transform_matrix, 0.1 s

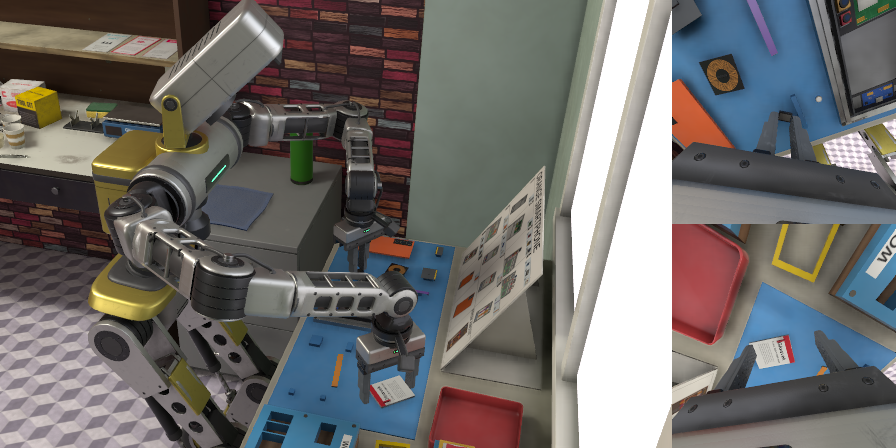R 519 -242 55, 0 0 -100, -76 -65 0, 82. L 375 136 37, 0 0 -100, -60 -80 0, 17. Base. Camera 658 -1200 994, -21 82 -53, 97 26 2
right matrix: 0.645 -0.764 0.003 0.519 -0.764 -0.645 0.001 -0.242 0.001 -0.003 -1.000 0.055; gripper: 0.082
left matrix: 0.802 -0.598 -0.001 0.375 -0.598 -0.802 0.000 0.136 -0.001 0.000 -1.000 0.037; gripper: 0.017
base: 0.000 0.000 0.000

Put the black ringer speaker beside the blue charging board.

right matrix: 0.645 -0.764 0.002 0.519 -0.764 -0.645 0.001 -0.242 0.001 -0.003 -1.000 0.054
left matrix: 0.953 -0.303 -0.001 0.374 -0.303 -0.953 0.000 0.122 -0.001 0.001 -1.000 0.043; gripper: 0.015
